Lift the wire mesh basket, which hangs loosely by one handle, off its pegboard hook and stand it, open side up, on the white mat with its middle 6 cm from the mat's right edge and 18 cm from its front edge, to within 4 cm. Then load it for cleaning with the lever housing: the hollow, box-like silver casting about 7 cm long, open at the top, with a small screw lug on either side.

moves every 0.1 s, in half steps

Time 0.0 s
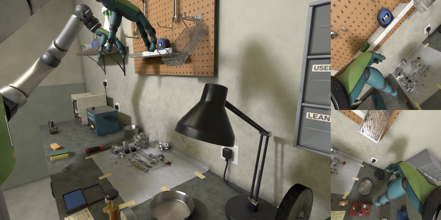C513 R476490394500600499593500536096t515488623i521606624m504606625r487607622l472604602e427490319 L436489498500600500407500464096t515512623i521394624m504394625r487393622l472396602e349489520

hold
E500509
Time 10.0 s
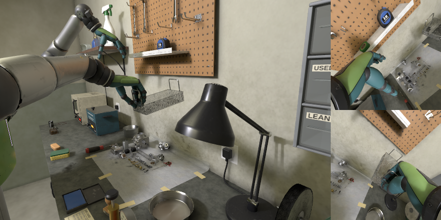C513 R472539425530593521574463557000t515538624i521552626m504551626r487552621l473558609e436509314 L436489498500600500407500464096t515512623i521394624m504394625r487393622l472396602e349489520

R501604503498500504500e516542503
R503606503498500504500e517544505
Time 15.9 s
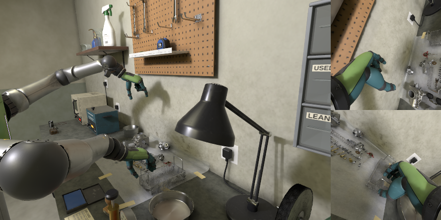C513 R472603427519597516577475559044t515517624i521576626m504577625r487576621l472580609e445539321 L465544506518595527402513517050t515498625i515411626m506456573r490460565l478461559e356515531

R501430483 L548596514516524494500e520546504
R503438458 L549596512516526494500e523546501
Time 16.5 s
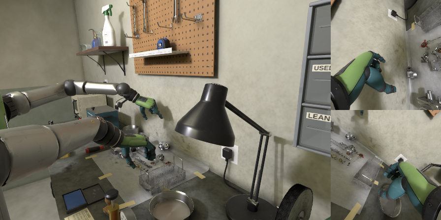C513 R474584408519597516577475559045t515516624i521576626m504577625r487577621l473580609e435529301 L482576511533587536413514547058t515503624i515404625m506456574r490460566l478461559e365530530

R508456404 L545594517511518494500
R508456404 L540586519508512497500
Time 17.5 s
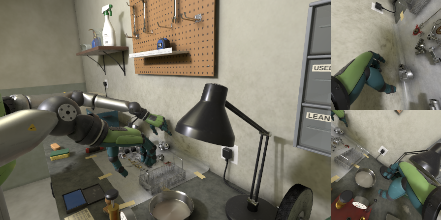C513 R478563363519597516577475559045t515516624i521576626m504577625r487577621l473580609e401538271 L494599517539584538418513556058t515503624i515404625m506456574r490460566l478461559e374544525

hold
hold
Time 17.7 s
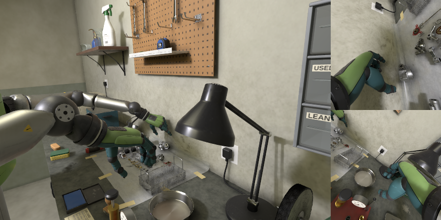C513 R478563361519597517577475559045t515516624i521576626m504577625r487577621l473580609e401538271 L494599517538584538418512556058t515503624i515404625m506456574r490460566l478461559e374544525

hold
hold
L498506499503502503500
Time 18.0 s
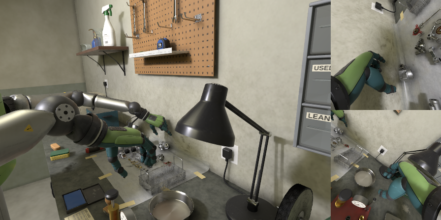C513 R478563361519597517577475559045t515516624i521576626m504577625r487577621l473580609e401538271 L493599517538584538418512556058t515503624i515404625m506456574r490460566l478461559e374544525

L498514499506504507500
L499528497508506512500
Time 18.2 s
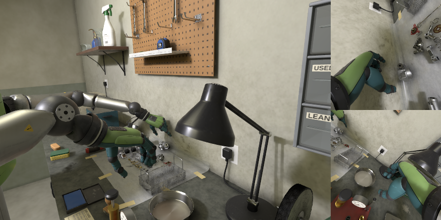C513 R478563361519597517577475559045t515516624i521576626m504577625r487577621l473580609e401538271 L493601517537584539419509557058t515503624i515404625m506456574r490460566l478461559e375544524

L500540496509506515500e520506483
L500548496509506510500e520510484
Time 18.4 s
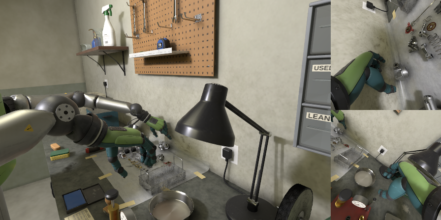C513 R478563361519597516577475559045t515516624i521576626m504577625r487577621l473580609e401538271 L493604516534585541419504559058t515503624i515404625m506456574r490460566l478461559e377545522

L502548501506504507500
L502544501
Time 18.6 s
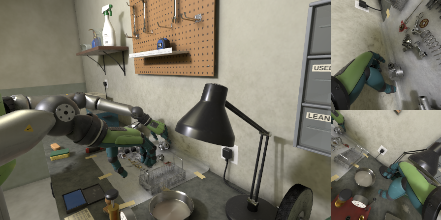C513 R478563361519597516577475559045t515516624i521576626m504577625r487577621l473580609e401538271 L493610516532585543421499561058t515503624i515404625m506456574r490460566l478461559e379547521

L502538501
L502526501
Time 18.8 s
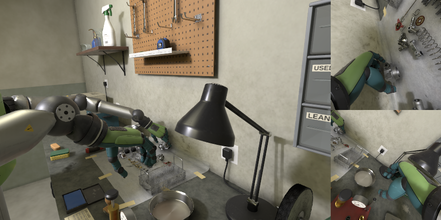C513 R478563361519597516577475559045t515516624i521576626m504577625r487577621l473580609e401538271 L493615516531585543421499561058t515503624i515404625m506456574r490460566l478461559e380549520

L501514503
L502504501
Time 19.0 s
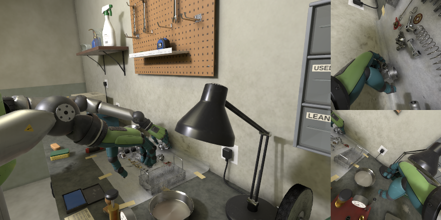C513 R478563361519597516577475559045t515516624i521576626m504577625r487577621l473580609e401538271 L493616517531585543421499561058t515503624i515404625m506456574r490460566l478461559e380550519

hold
hold
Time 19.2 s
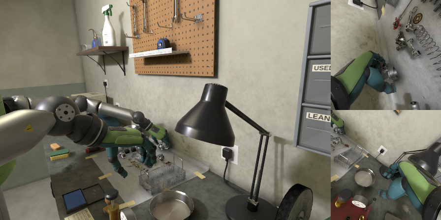C513 R478563361519597517577475559045t515516624i521576626m504577625r487577621l473580609e401538271 L494616517531585543421499561058t515503624i515404625m506456574r490460566l478461559e380550519

hold
Lt500494500i500505500
hold
Lt500494500i500505500
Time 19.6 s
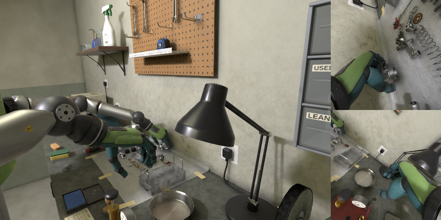C513 R478563361519597517577475559045t515516624i521576626m504577625r487577621l473580609e401538271 L494616517531585543421499561052t515498624i515408625m506456574r490460566l478461559e380550519

Lt500495500i500505500
Lt500495500i500505500
